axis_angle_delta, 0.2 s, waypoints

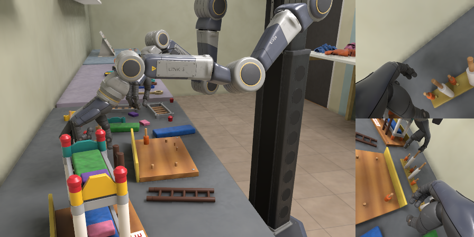R 442 -151 138, 1 0 -100, 95 32 0, 23, tips 14 28 124, 24 66 125, 6 66 125, -10 40 66, -21 39 59. L 692 28 107, 0 0 -100, -91 41 0, 82, tips 15 2 124, 24 -92 126, 6 -96 125, -10 -40 67, -21 -39 60. Base. Camera 929 761 426, -55 -78 -32, -82 58 -1

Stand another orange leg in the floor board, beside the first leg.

right position: 0.1 -2.8 1.8; rotation: 0.00 0.02 -1.00 3.0; gripper: 2.3; thumb: 0.0 0.0 0.0; middle: 0.0 0.1 0.0; ring: 0.0 0.0 0.0; little: 0.0 0.0 0.0
left position: 0.0 0.0 -1.8; rotation: -0.36 -0.85 0.38 0.1; gripper: 6.3; thumb: 0.0 -1.2 0.0; index: 0.0 1.1 0.0; middle: 0.0 1.2 0.0; ring: 0.0 0.0 0.0; little: 0.0 0.0 0.1
base: 0.0 0.0 0.0
